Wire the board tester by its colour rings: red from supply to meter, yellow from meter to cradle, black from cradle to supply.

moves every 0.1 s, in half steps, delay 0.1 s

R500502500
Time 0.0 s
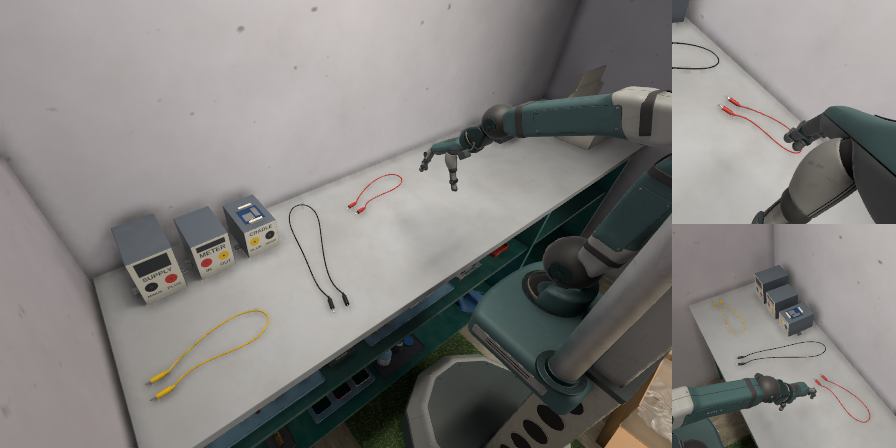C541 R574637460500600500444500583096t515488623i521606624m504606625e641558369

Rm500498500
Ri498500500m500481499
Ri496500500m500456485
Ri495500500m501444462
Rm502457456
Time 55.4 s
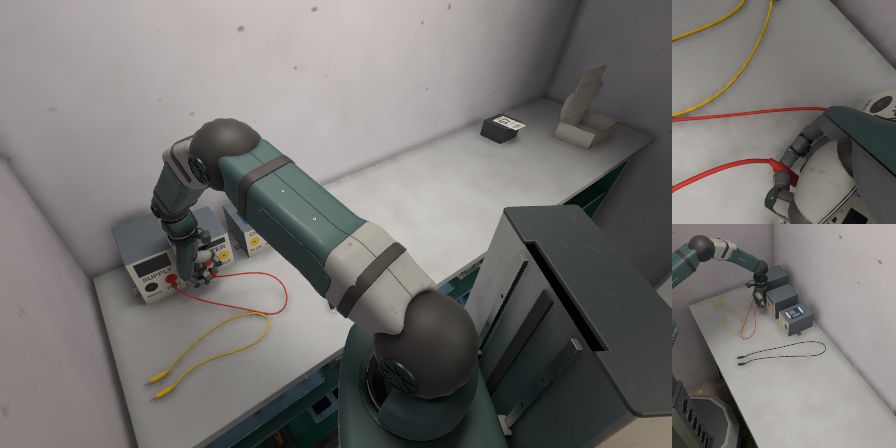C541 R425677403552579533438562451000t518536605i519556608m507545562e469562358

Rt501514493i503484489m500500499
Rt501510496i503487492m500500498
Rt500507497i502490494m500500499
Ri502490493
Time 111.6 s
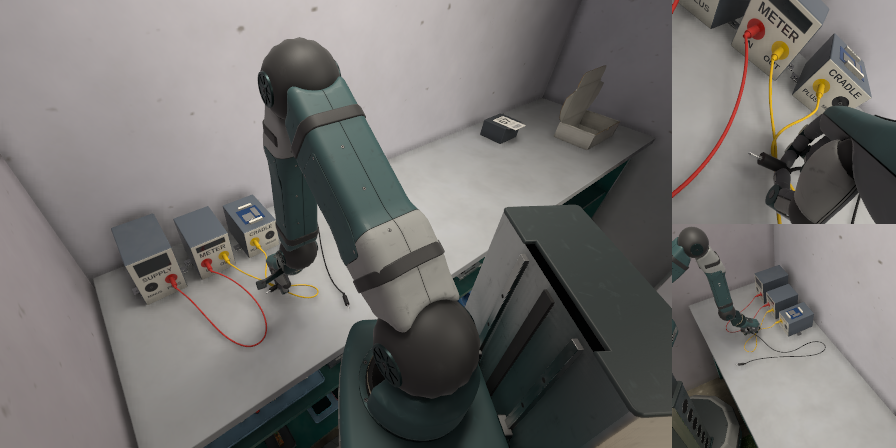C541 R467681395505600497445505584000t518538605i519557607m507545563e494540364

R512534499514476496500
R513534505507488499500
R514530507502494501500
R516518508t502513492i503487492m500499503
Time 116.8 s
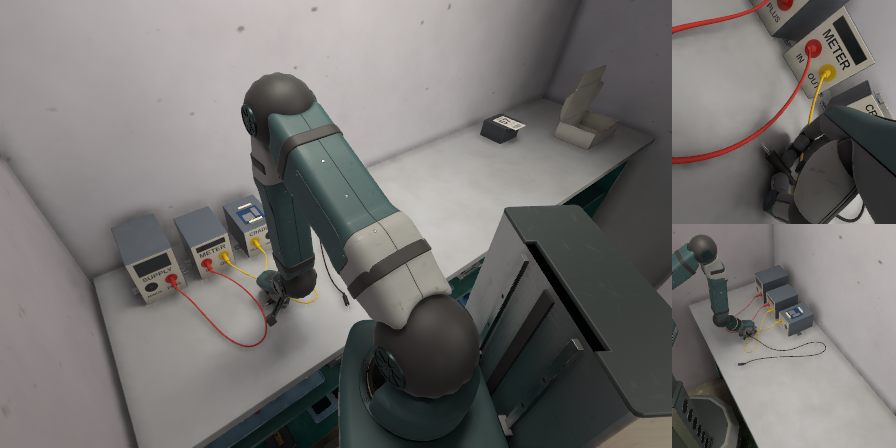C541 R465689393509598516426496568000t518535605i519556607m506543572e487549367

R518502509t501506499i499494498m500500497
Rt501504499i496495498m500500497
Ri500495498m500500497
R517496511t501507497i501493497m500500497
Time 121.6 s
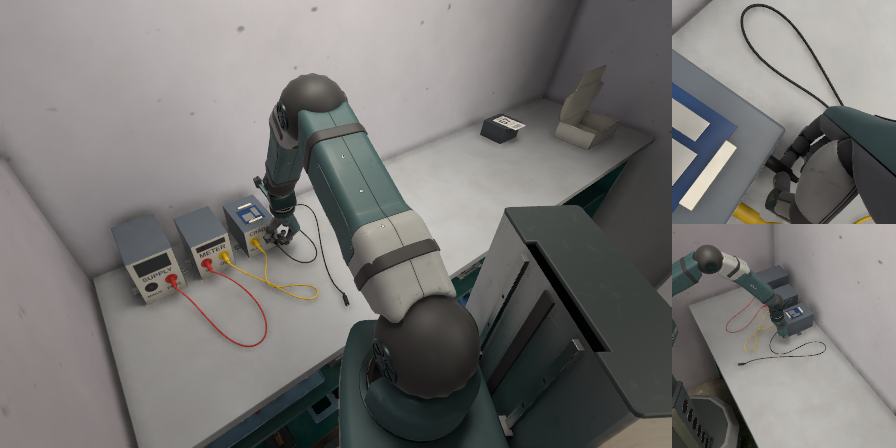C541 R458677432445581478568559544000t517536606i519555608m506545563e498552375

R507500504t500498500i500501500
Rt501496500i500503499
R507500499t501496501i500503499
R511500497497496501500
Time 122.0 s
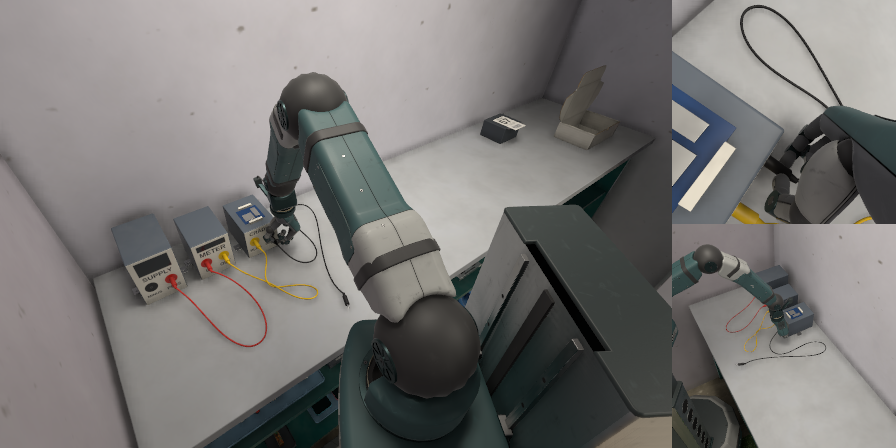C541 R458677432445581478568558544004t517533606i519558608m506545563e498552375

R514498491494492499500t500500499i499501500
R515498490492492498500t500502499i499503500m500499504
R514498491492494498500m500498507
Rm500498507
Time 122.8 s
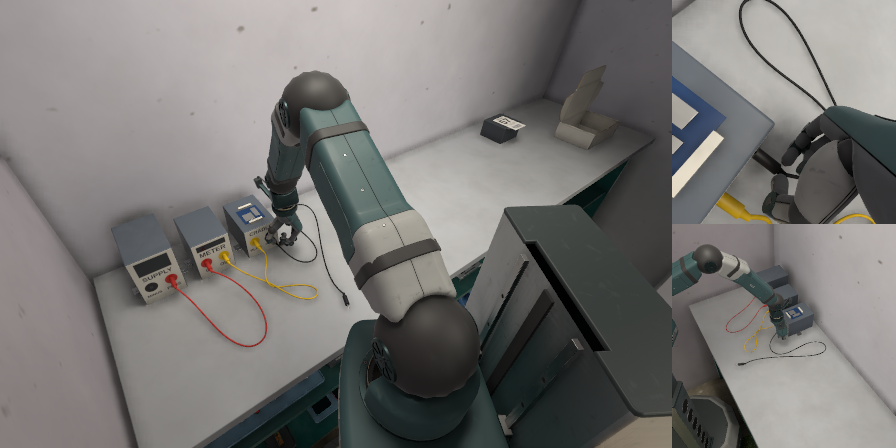C541 R461676430448581471567559545004t517533606i518561608m506543573e499551375

Rt500503500i500495500
Ri500495500
Ri500495500
Rt500498499i500499499
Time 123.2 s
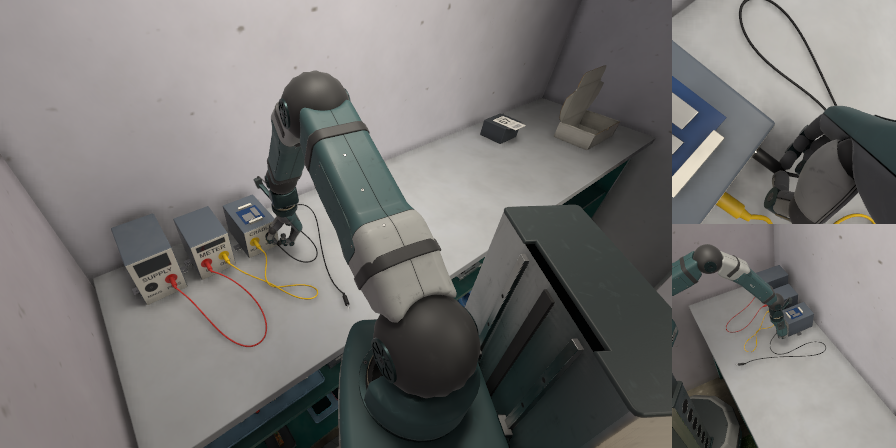C541 R461676430448581471567559545000t517536607i519556608m506543574e499551375

Rt501506495i502493495m500501498
Rt502512492i503488491m500500497
R504500500t502514492i503487491m500500497
Rt502515492i503486491m500500497
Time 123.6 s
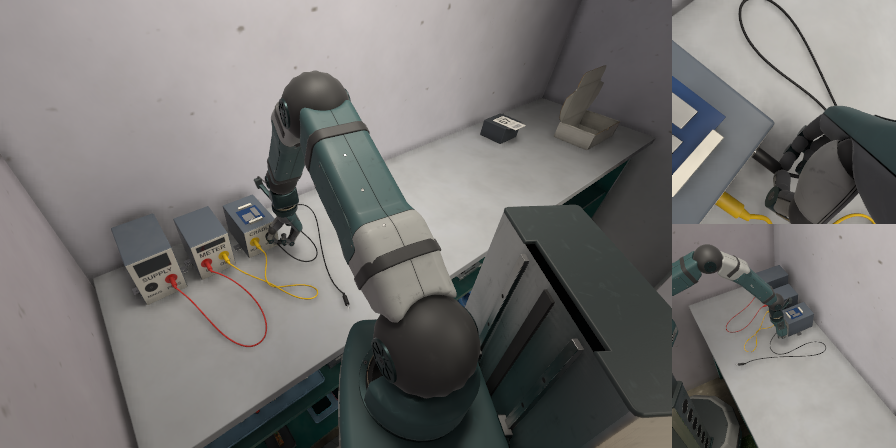C541 R461676429448581471567559545000t518537605i519553606m506543572e499551375

R503502504t502513494i503488494m500500497
R498502508t501509496i501492496m500500497
R495500513t502511495i502490495m500500497
R493498517t502513493i503487492m500500497
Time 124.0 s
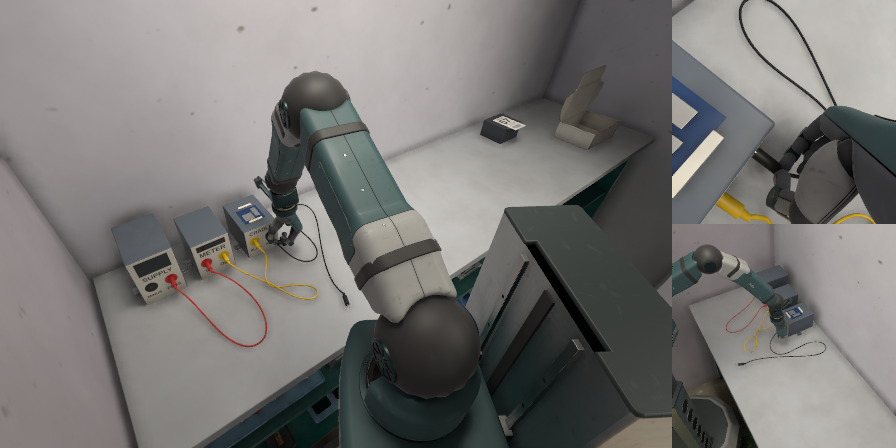C541 R460676430449581471567559545000t517538605i519553607m506543569e498552375

R490498519t503516491i504485490m500500497
R488498523t503518489i504482488m500500497
R489498521t504520487i505481486m500500497
R487498525t504521485i505479484m500501498
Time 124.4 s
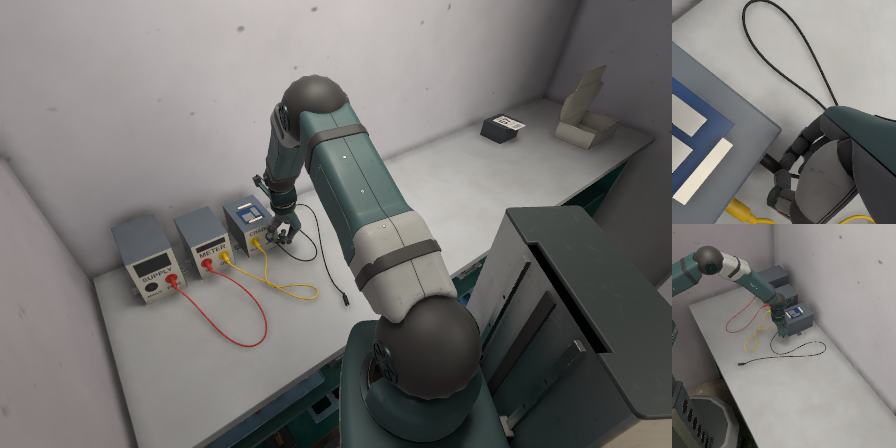C541 R460676431449581471567559544000t517538606i519553608m506544565e498553375

R486498527t504521485m500501498
hold
Rm500501499
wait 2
R489498521
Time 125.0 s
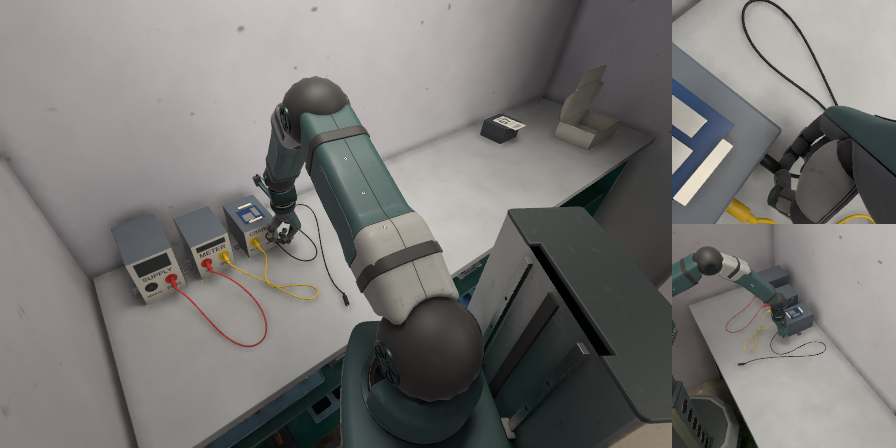C541 R460676431449581471568559544000t517539606i519553608m506545562e498553375

R495498513499500502500
R498500508t504517488i504482486m500500502
R503500504t502505495i501495494m500499505
R504500502t501493500i499508499m500499507
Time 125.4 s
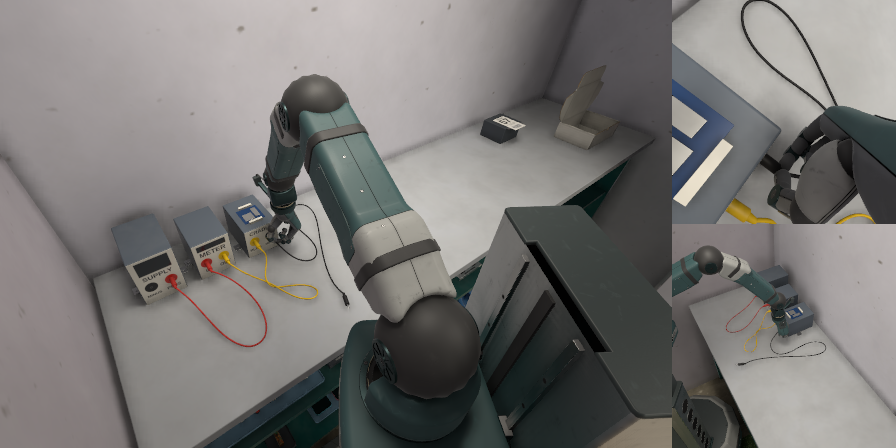C541 R460676431449581471568559544000t517539606i519553608m506545564e498552375

R502500501t501490501i499512499m500499509
Rt501488502i499513500
Rt500493501i499507501m500500505
Rt500498500i500502501
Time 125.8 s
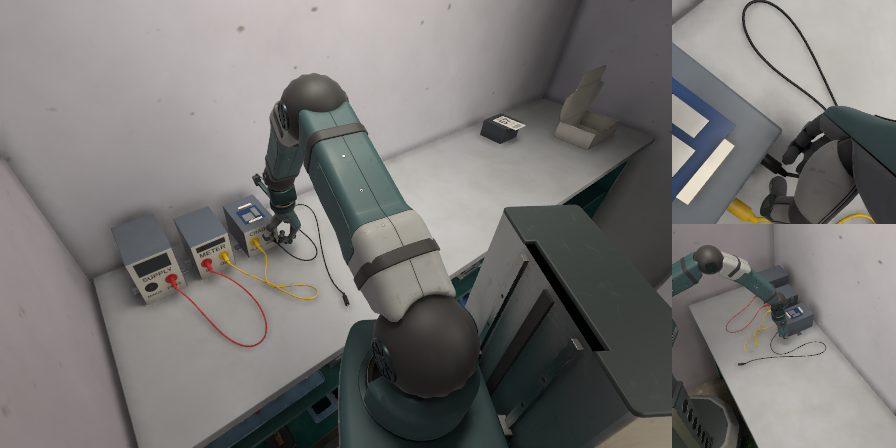C541 R459675431449581471568559544012t518528607i518566607m506544573e498552375

R514488496499502502500i500499500
R525468491499504502500t500498500i500502500
R535454480501504503500t499492500i499507500
R543454466503500504500
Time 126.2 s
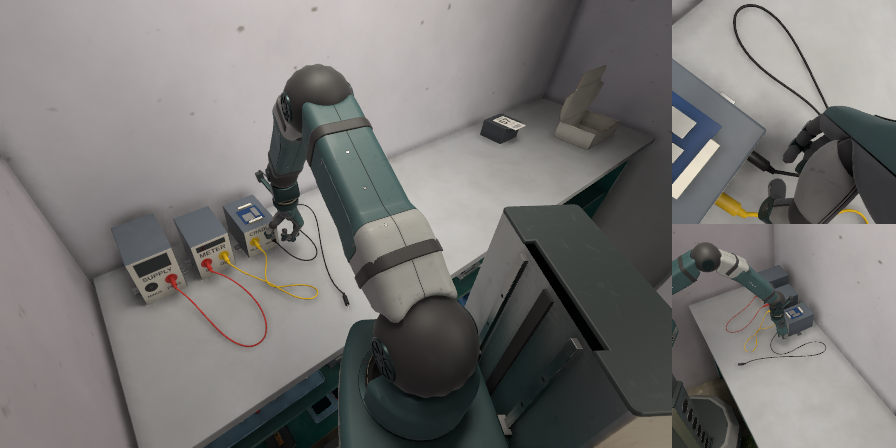C541 R464670429448581473569559543016t518526607i517568608m507544574e501546372

R557470460510494507500
R577494461520488509500
R591510460528484510500
R600516456534482509500
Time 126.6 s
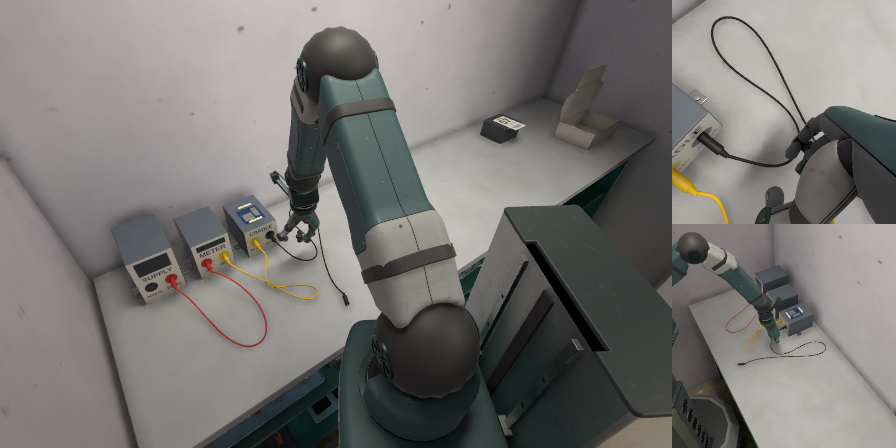C541 R477667420446582481563554556023t517520607i517573608m507544574e509534367

R612522451538482504500
R623528447543482500500
R627534447546484495500
R626540446546486490500
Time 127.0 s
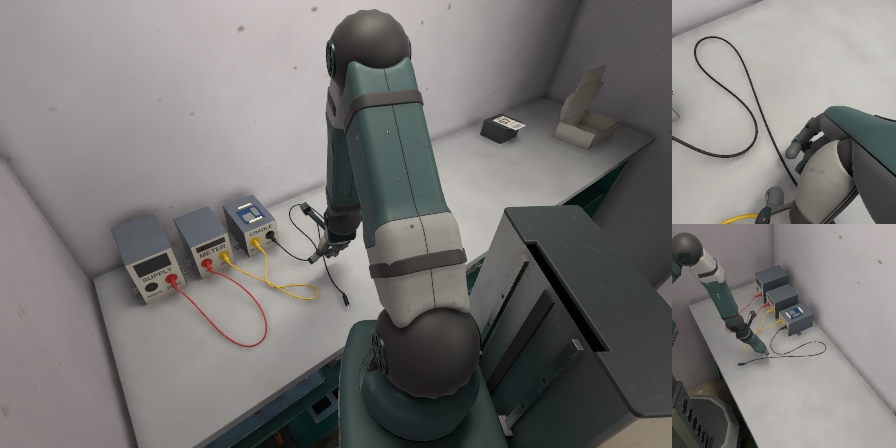C541 R498672409449586500554533577023t517520607i517573608m507544574e518533368

R612538451540490489500
R592530458531494489500
R565518476520496492500
R543510491
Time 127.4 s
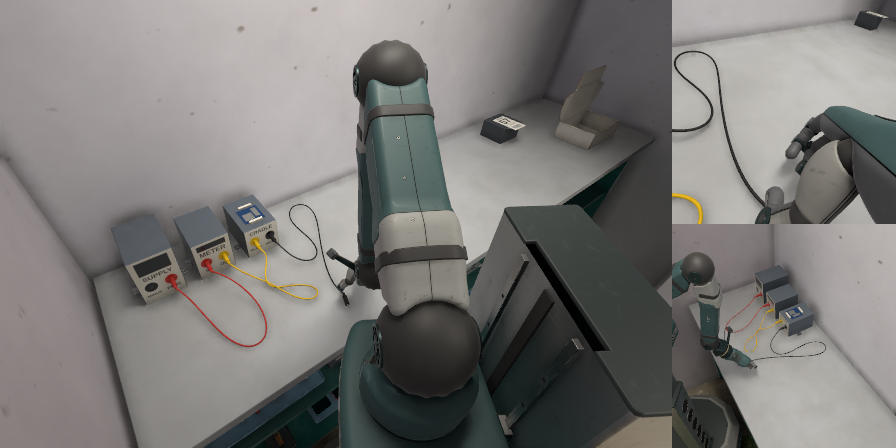C541 R512678400456588518552509585023t517520607i517573608m507544574e525544377

hold
hold
R516514486499496502500
R509526471499494502500
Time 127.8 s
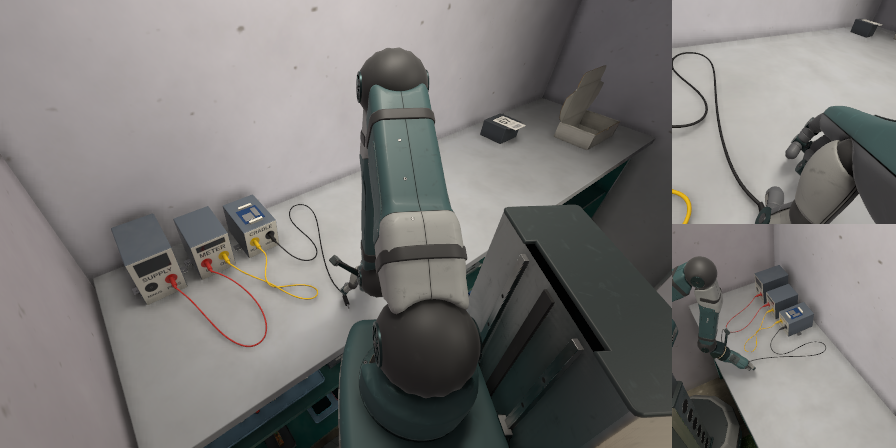C541 R512679399456588518551508585023t517520607i517573608m507544574e525546379

R507534465499492502500
R509538471t501506500i501494500
R514536482501496503500t501512500i501488500
R519530494i501488500
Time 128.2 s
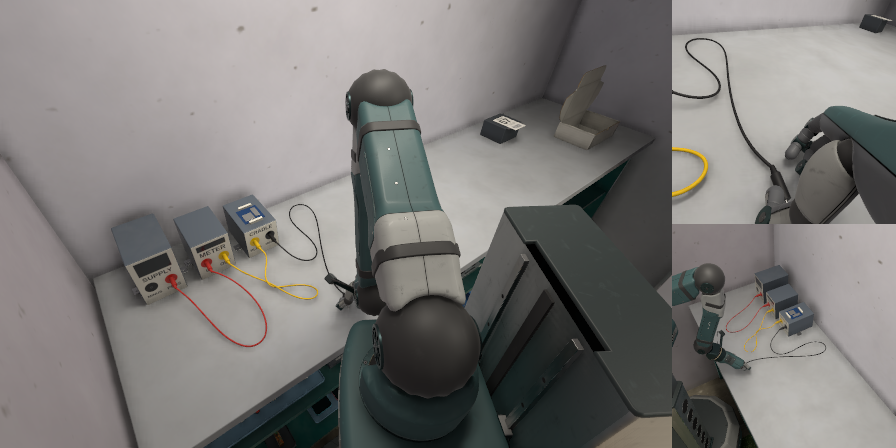C541 R509687392455588516548509587016t517525607i517568608m507544574e522556383

R524518501500498500500t500508500i501490500
R525508504i500497500
R524506501t500497498i501497498m500500499
Rt500501496i501493495m500500497
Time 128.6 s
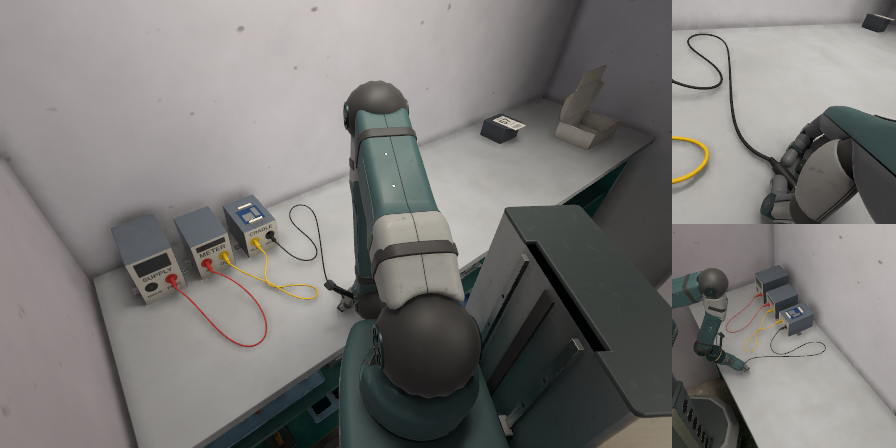C541 R509688392455588516548508588005t518532607i518560607m507544574e521558384

R524506501t500506495i502489494
Rm500500497
R523502503497492496500t501507498i501493499m500500497
R523502503496482486500t501504499m500500497
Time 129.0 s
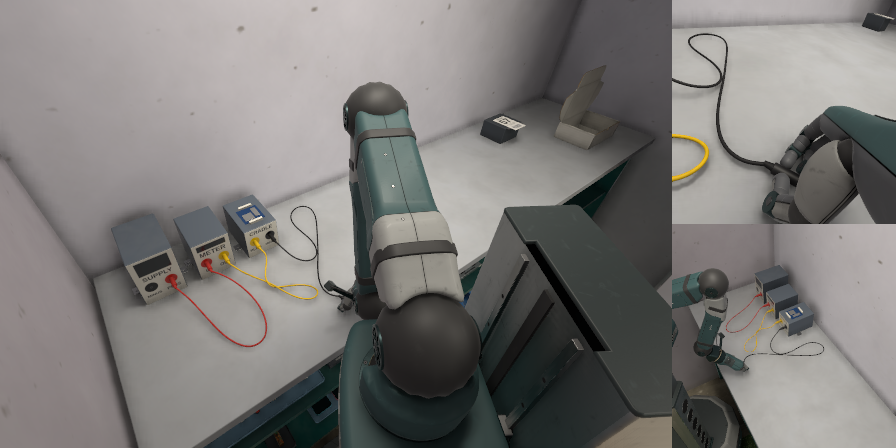C541 R509689392456588516547508588001t517533604i519556605m507544571e521558384

R522502505497474480500t501505498i502492497m500500497
R522502505496470478500t501506497i502490495m500500497
R522502505496468478500t500507496i502489494m500500497
R522502505495468479500t500508495i501487492m500500497
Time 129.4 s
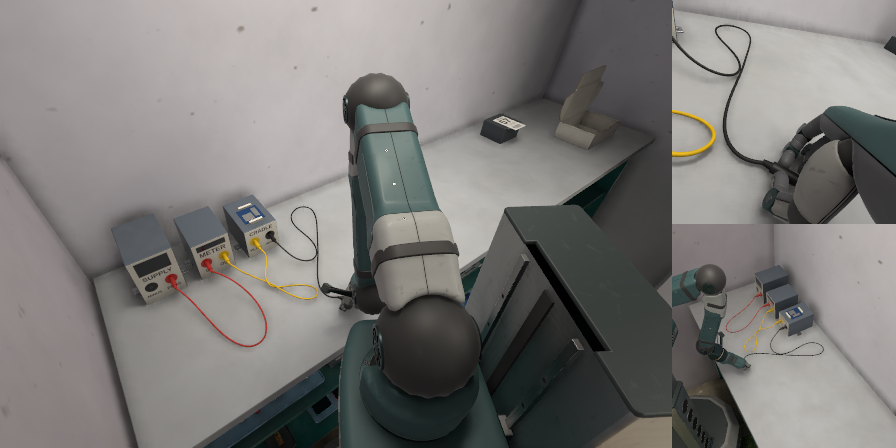C541 R509689392470595505529504596000t519535605i519556607m507544567e521554382

R523502503495468479500t500507496i502489493m500500497
R523502503495468479500t500508495i503488492
R523502503495474484500t500506496i502489493m500501498
Rt500508496i503488493
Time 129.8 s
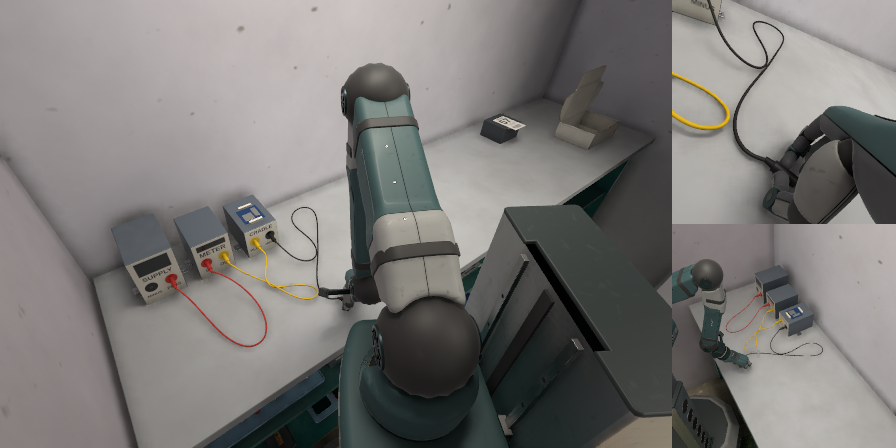C541 R510689392484599497509504600000t519535605i519555607m507544563e520550380

hold
R523504503i502488492
hold
R523490503t501513492i504483488
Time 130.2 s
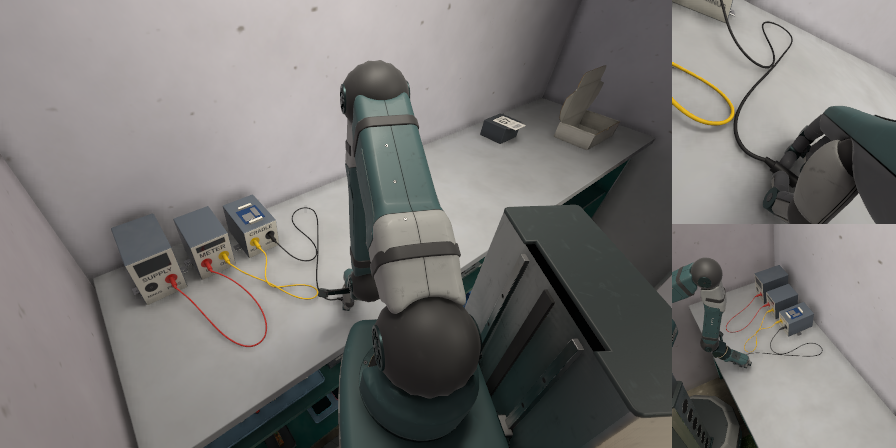C541 R510689392485599496508505600000t518535605i520555607m507545563e520550380

R523468503t501515491i503481486
R512450507498492499500t502517490i504479486
R495444509497480494500t501513494i503483490m500500499
R470448514494464490500t500509496i502486492m500501498
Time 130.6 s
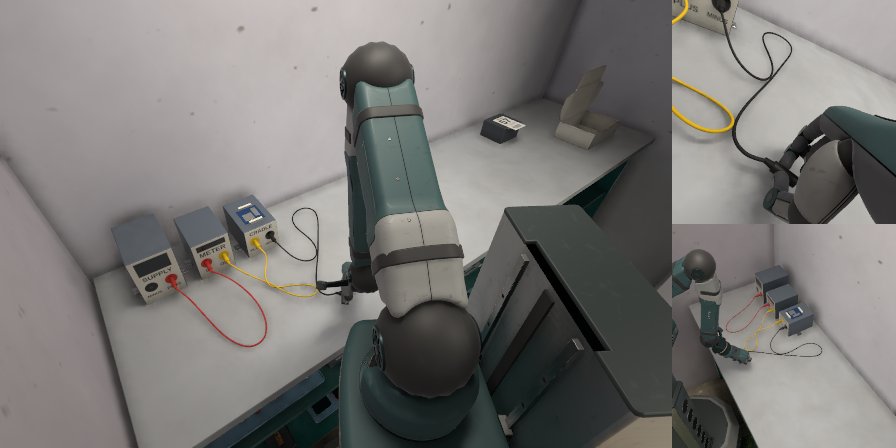C541 R507680392488599494501506600000t518535606i519555608m507545563e519539373

R444456516491450484500t500507497i502488493m500500499
R427462514490440481500t501510495i503486491
R418464509490438481500t501512493i502484489m500500501
R413462502490438481500t502515491i503483487
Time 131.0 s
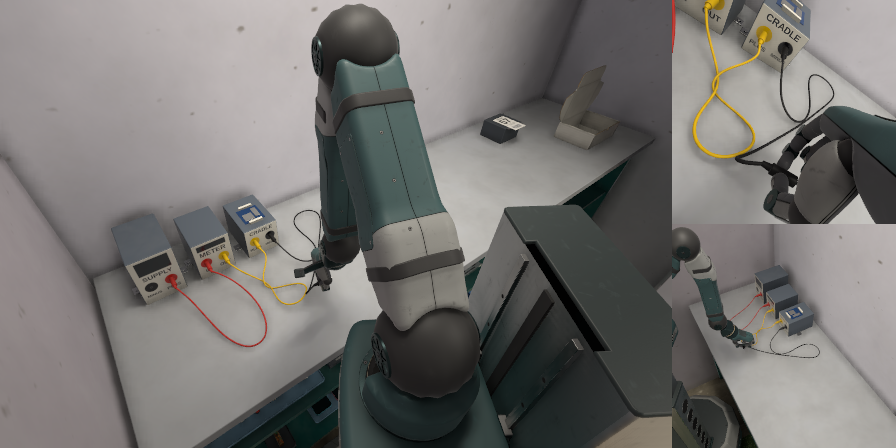C541 R490671393507599487463515592001t517534607i519554609m507545562e509528361

R410462495490436481500t502517490i504481485
R407466492491436482500t503519488i505480483
R405472488491438482500t503520487i505479482
R403480487491438482500
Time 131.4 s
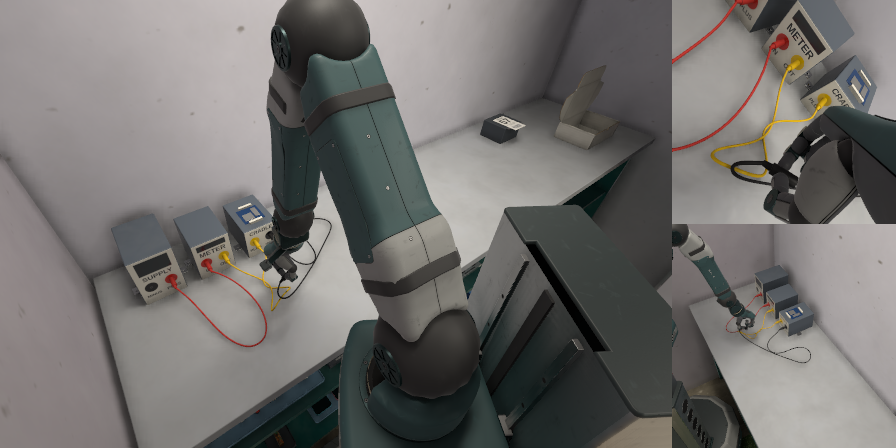C541 R471664391526596488433527569000t518534606i519554608m507546562e502524352

R400488488491436482500
R397496489493436483500
R394504487493438483500
R394512487493438483500
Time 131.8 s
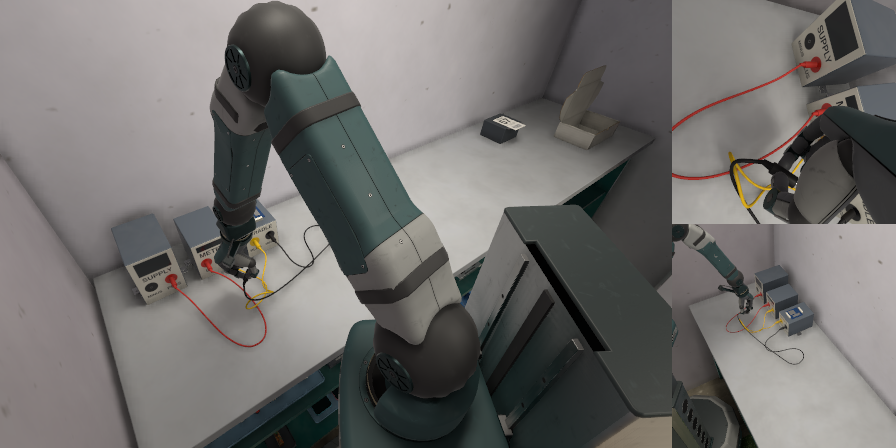C541 R445661387545589502413543525000t518535606i519554608m507546562e488529347

R392520486493438483500
R393526484492440485500
R397528482492444485500
R403526478493448487500
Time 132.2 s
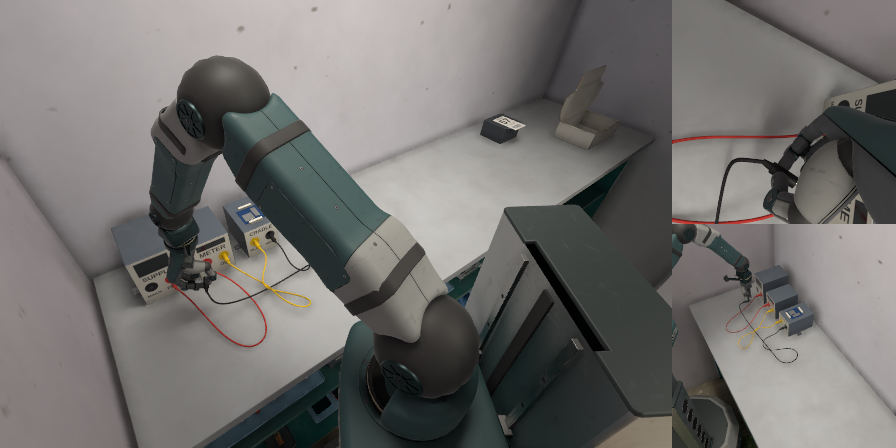C541 R422665384552583520418555484000t518535606i519554608m507546562e472542346

R408524476492450489500t502519488
R419526478494456490500
R430528479493462492500
R447532488494474494500
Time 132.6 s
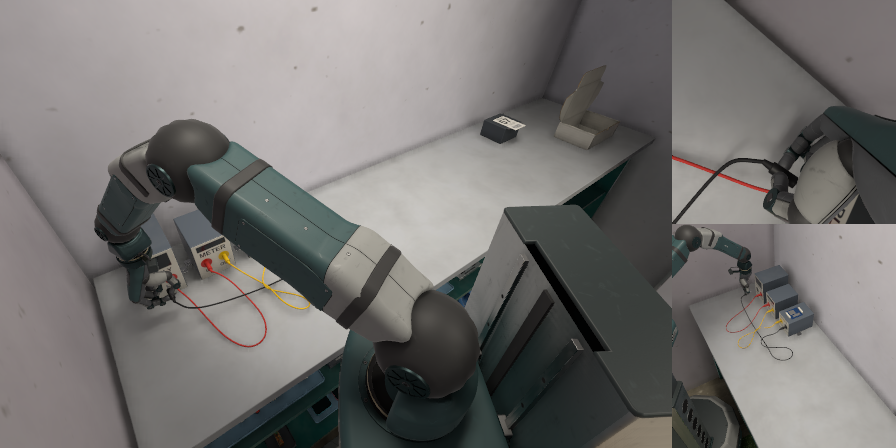C541 R403671380550579534434561456000t518535606i519554608m507546562e461559343

R469538499496486498500
R486534506
R498518504
R504504500499500502500t502517490
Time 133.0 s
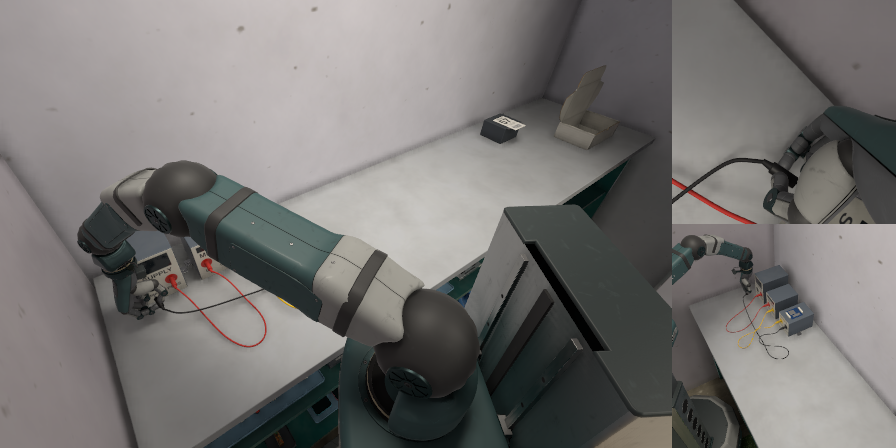C541 R398677380550579536438561451000t518535606i519554608m507546562e458569344

Rt501513493i504483486m500500499
Rt500509496i503486489
Rt500507497i503488491
hold
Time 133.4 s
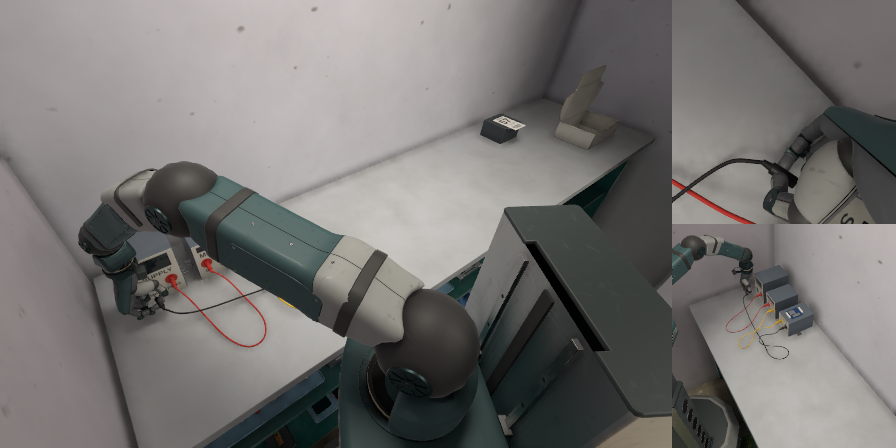C541 R398677380549579536438561451001t518534607i519554608m507546561e458569344

Rm500500501
hold
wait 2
R497504510501500503500
R491506520500500504500
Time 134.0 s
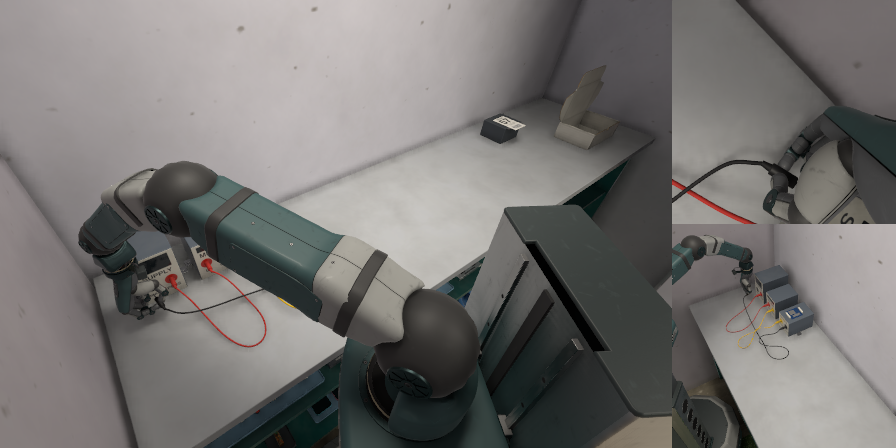C541 R398677380549579536438561451001t518534607i519554608m507546562e458569344

R491508522500500504500
R495506518500500504500
R494502515
R495500513
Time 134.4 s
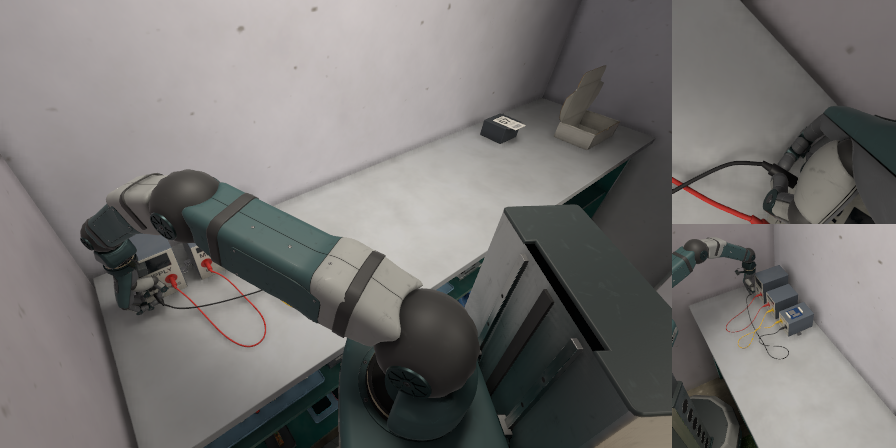C541 R395678385548580537436560452001t518534607i519554608m507546562e457573345

R494498511
R498498508499500502500t501509494i502489493
R498498504502498505500
R496494503503494508500t501511493i503487492
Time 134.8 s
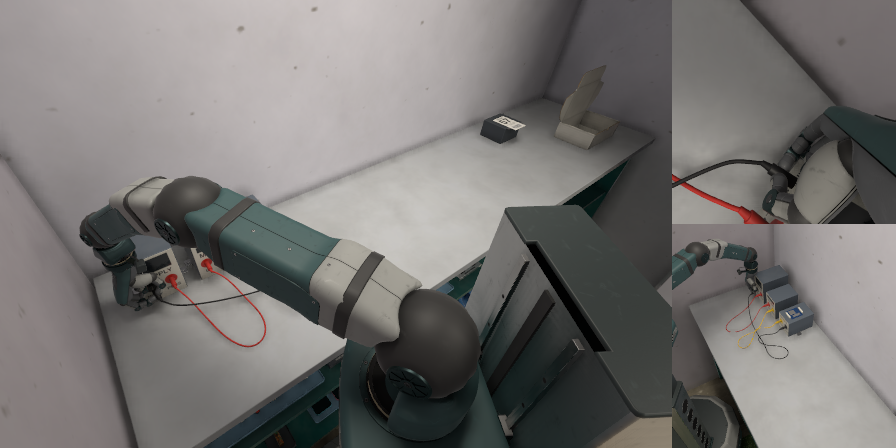C541 R394678387546580538436560452001t519534607i520554609m507546562e457575346

R497492501505490512500t500514492i502485490
R497490501505490512500t500516490i502483487
R498490504503494508500t500517489i504482486
Rt501519487i505480484
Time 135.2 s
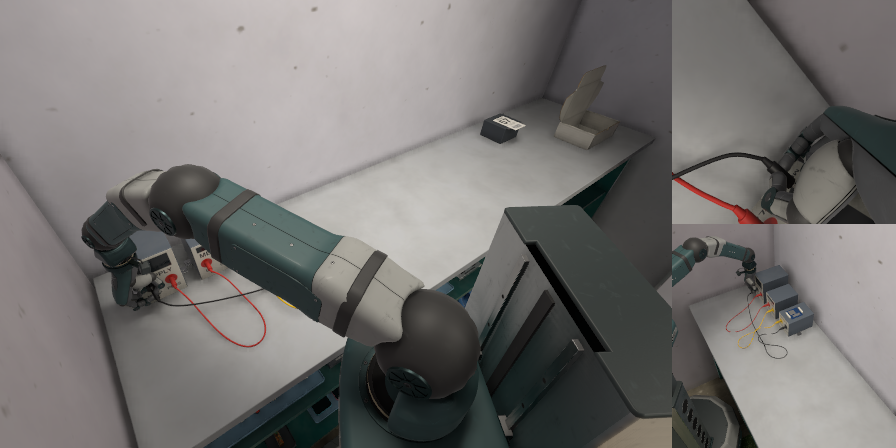C541 R392677387539581543435558451001t520534606i519554609m507546562e458570345

Rt501520487i505479483
hold
R502496501
hold
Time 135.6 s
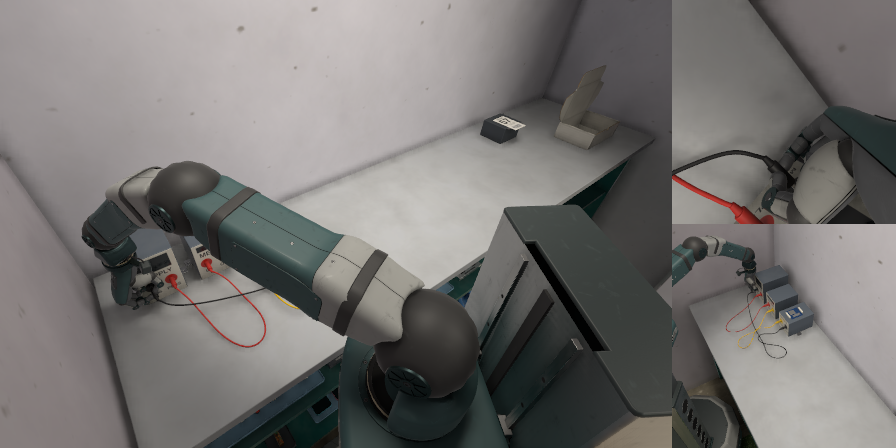C541 R392677387538581544435558451000t520534607i519554609m507546562e458569345

hold
hold
R507500499499500502500
hold
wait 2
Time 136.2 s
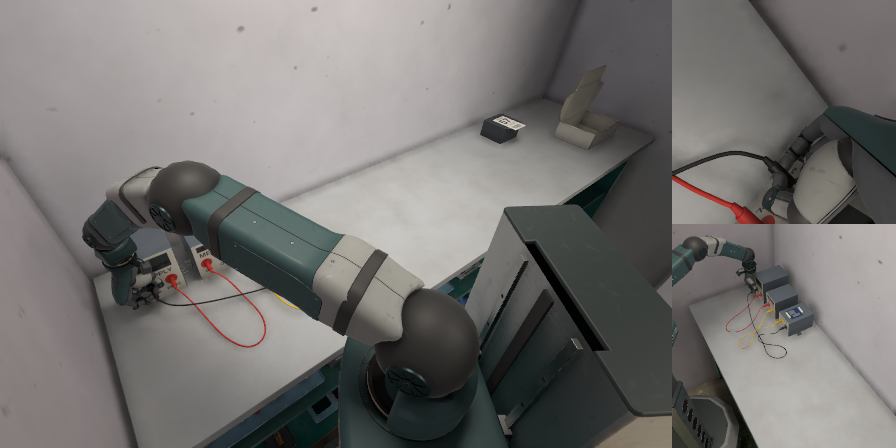C541 R392677387538581544435558451000t519534607i519554609m507546562e458569345

R507500499
hold
hold
hold
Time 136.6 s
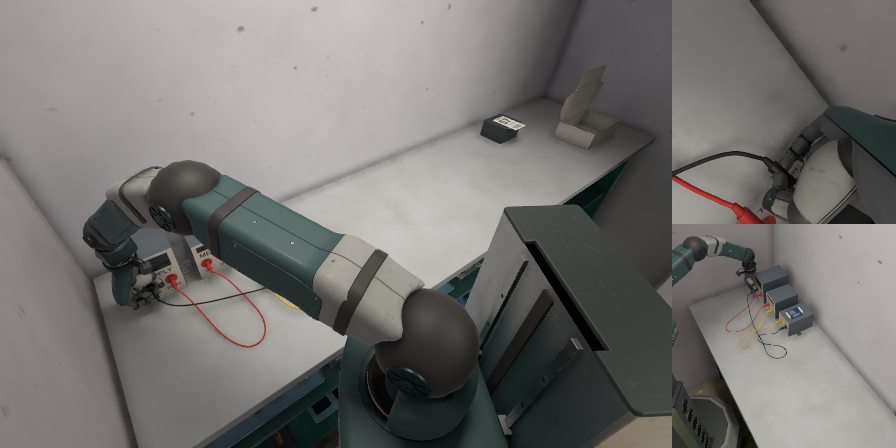C541 R392677387538581544435558451000t519534607i519554609m507546562e458569345

R502496501t500517491i504482486
R499494502t500507497i502492496
Rt500499500i500501500
R502496501t500497500i499503500
R509498496496502498500t500495500i499505500
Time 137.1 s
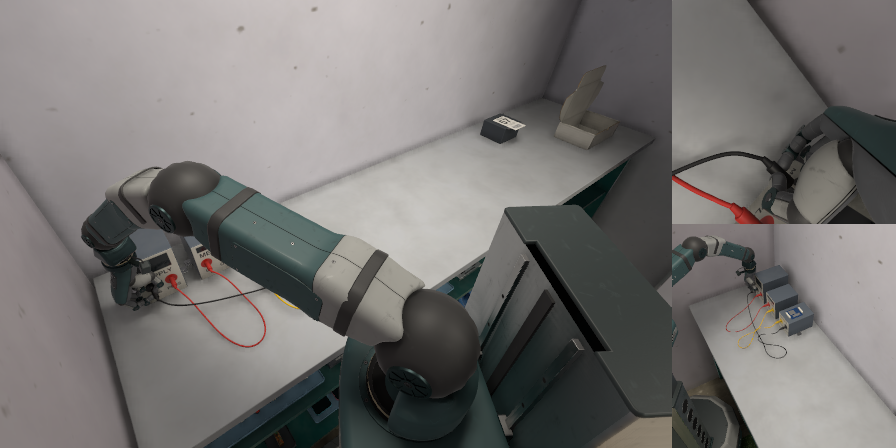C541 R392676387538581544435558451002t519533607i520555609m507546562e458569345

R516500491496504495500t499495499i499508498m500499505
R519502485496506495500t499498500i499506499m500498507
R519500485496506495500t499502499i499503499m500499508
R514500491t499503500m500499507
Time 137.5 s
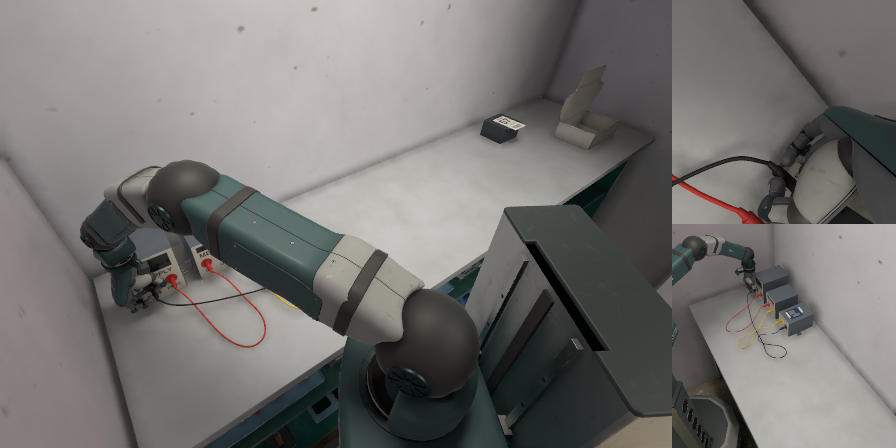C541 R394676385542581541435558452010t519528607i518562608m507544566e458569345

Rt499503500
hold
Rt500504500i501495500m499500502
hold
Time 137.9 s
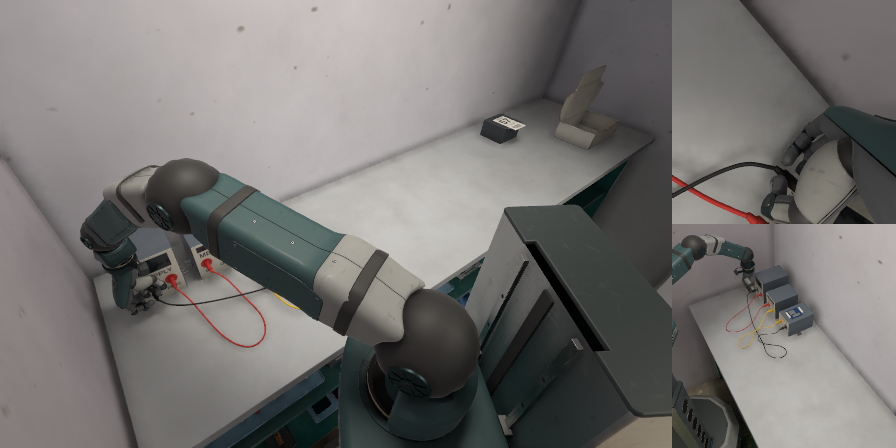C541 R395676384544581540435559452006t518532607i518562608m507543573e458568344

Rt500503500i501495500
Rt500502500i501495500
Rt500502500i500495500
Rt500501498i500496498
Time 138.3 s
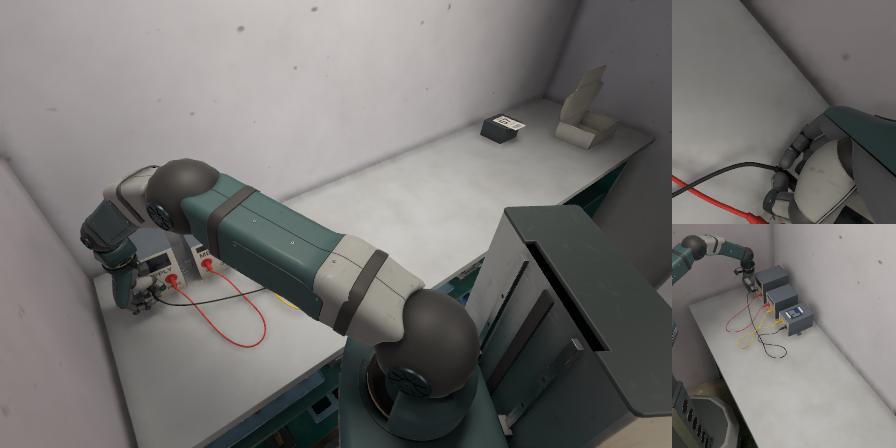C541 R395676384544581540435559452000t518535607i519557609m506543574e458568344

R504500500t501510493i502490492m500500497
Rt503518488i504483487
Rt502519488i503484488m501500497
R501500503t502516491i502486492m501500497
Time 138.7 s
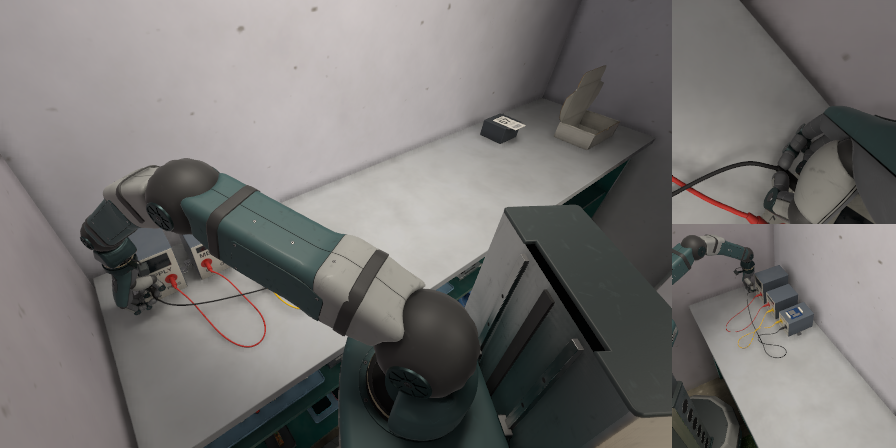C541 R395676384544581540435559452000t519538604i520553606m506543572e458568344

R497498510t501510496i502490495m500500497
R495498513m500500497
R493496514t501513493i503487492m500500497
R491496518t501515491i503485490m500500497
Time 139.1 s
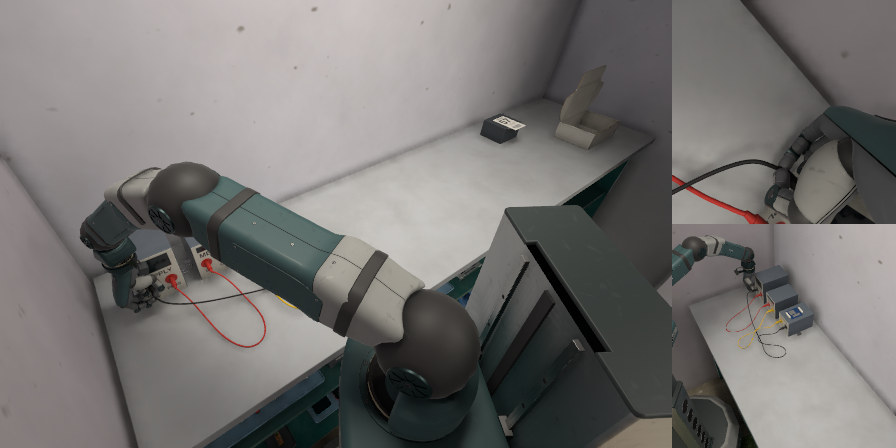C541 R395676385544580540435559452000t519538605i519553607m506543569e458570345

R491496520t502518490i504483488m500500497
R490494519t502520488i504481486m500500497
R489494521t502521487i504481485
R490494524i504480485m500501498
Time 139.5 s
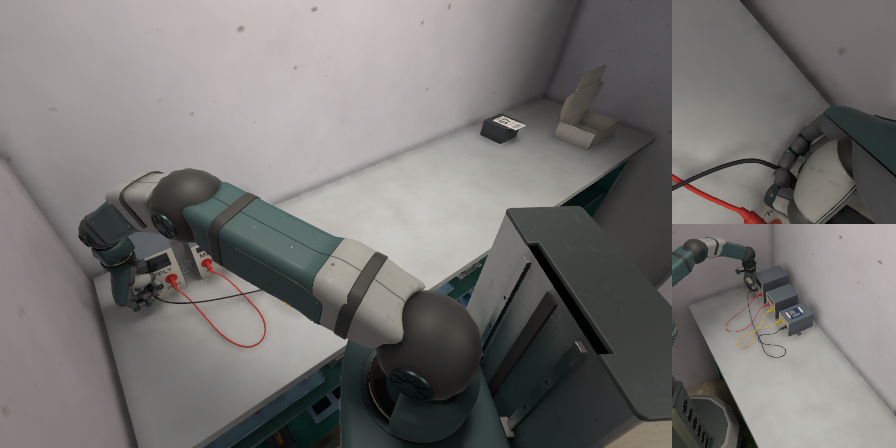C541 R394676386544580540436560451000t519538605i519553608m507543565e458572345

hold
hold
R493494517499502502500
R499494511m500501500
R502496505t500514492i502487490m500500502
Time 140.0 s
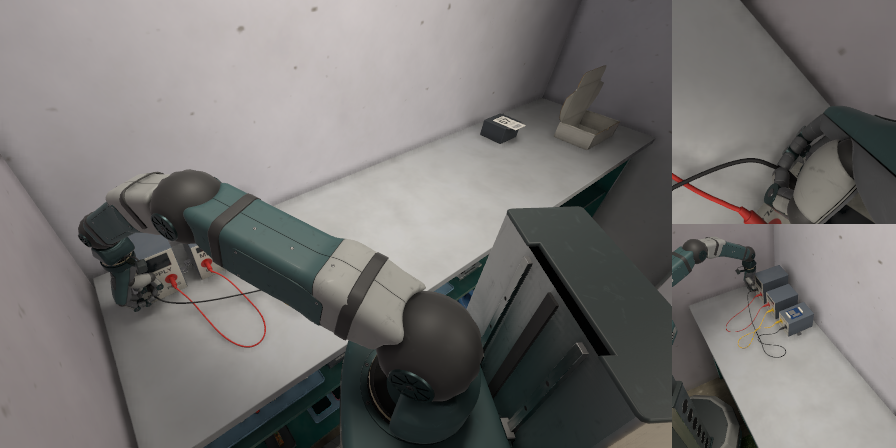C541 R394676386544580540436560451000t519538606i520553608m507544563e458572345

R504496502499500502500t499502498i500500497m500500506
R504496500t498492501i498511500m500499510
Rt498489502i498512500m500499508
Rt499488502i498512500m500500505
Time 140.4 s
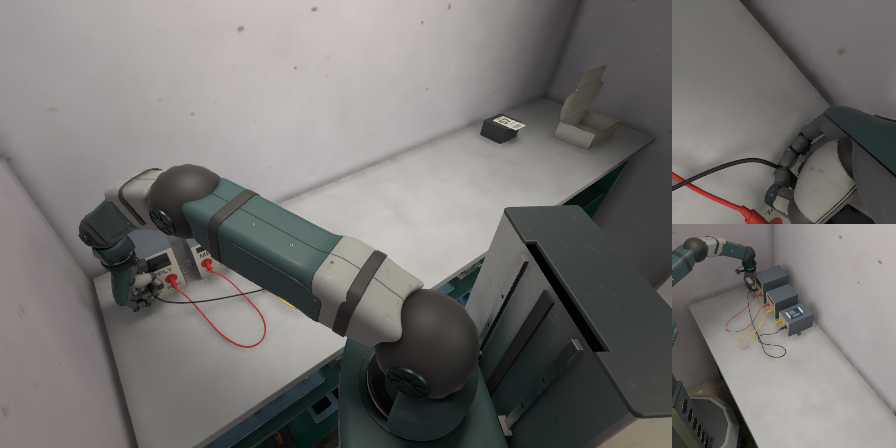C541 R394676386544580540436559452000t519538605i519556607m507544569e458570345

Rt500494500i499505500
R505496496t500499499i500501500m500500501
R505480487499498502500i500498500
R508464477499496502500t499494500i499506500
